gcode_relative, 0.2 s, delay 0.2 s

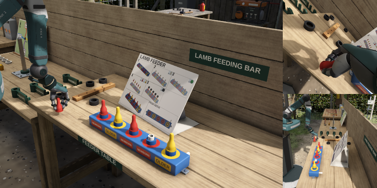R 386 151 51, -10 -4 -99, 92 38 -10, 25, tips 16 23 125, 23 63 126, 6 62 126. Base. Camera 168 -1169 698, 42 81 -41, 89 -45 1

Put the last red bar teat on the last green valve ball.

G91 G1 X13.9 Y-42.1 Z15.4 A-0.2 B0.2 C-6.9 S9.7
M100 (thumb) -0.1 2.1 -0.1
M100 (index) -0.1 -1.3 -0.3
M100 (middle) 0.2 -1.3 -0.3
